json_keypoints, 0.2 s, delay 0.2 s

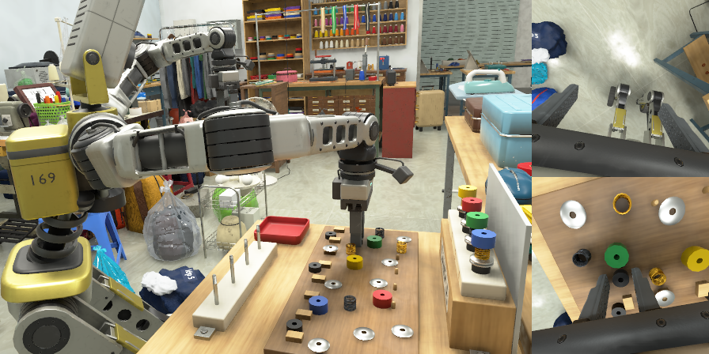R 475 -352 26, 0 0 -100, -65 -76 0, 32. L 404 199 212, 0 0 -100, 0 -100 0, 110. Base. Camera 32 -1014 377, 35 89 -27, 92 -38 -6
{"right": {"points": [475.2, -352.1, 145.6, 492.0, -332.0, 25.7, 458.3, -371.2, 25.5]}, "left": {"points": [403.7, 199.1, 332.1, 403.7, 133.9, 212.2, 403.6, 263.9, 212.0]}, "base": [0.0, 0.0, 0.000]}

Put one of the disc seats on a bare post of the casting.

{"right": {"points": [474.8, -351.0, 144.1, 481.7, -343.9, 24.1, 468.6, -359.1, 24.1]}, "left": {"points": [403.7, 199.1, 332.0, 403.7, 134.0, 212.1, 403.6, 264.0, 211.9]}}
